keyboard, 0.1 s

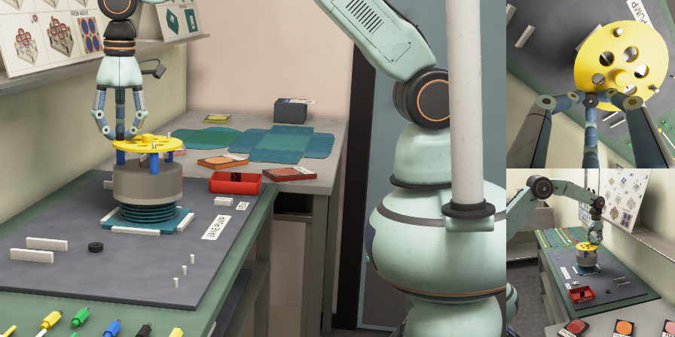R -250 277 1358, -1 100 0, 16 0 -99, 19, tips 0 -18 146, 15 10 146, -15 9 146. Base. Camera 465, 1 24 97, 100 -3 0

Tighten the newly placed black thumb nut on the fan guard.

> r1 e11 x15
